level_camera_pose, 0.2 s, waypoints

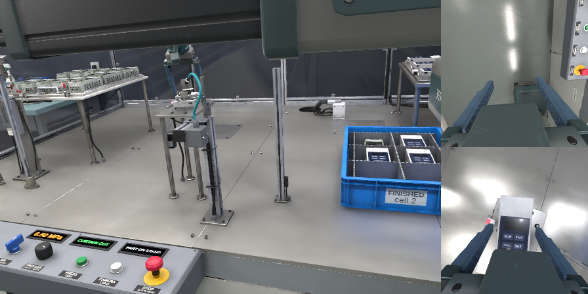R -127 199 1158, 4 94 35, 99 1 -14, 80. L -422 214 368, 0 100 0, 33 0 94, 80. Camera 542, -3 33 94, 100 9 0
R468550540504594535599501486080 L395553342500600500533500594080

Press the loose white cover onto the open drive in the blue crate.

hold
